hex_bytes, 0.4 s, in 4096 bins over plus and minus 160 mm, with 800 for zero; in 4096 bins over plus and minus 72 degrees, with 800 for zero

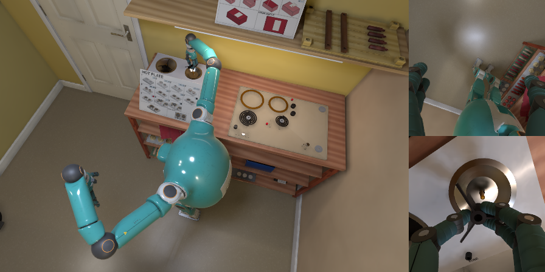R -49 1311 1273, 1 100 -1, 73 -1 -69, 11, tips 0 -15 146, 12 13 145, -12 14 146. L -472 1116 292, 0 100 0, -15 0 99, 126, tips 0 75 145, 12 -74 147, -12 -74 147. Base. Camera 2313, 3 89 46, 100 -3 0

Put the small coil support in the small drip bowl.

85286F9348337E0815FFF8008107FA80080080080081680A800800800800800800000800800800800800800800800800800800800
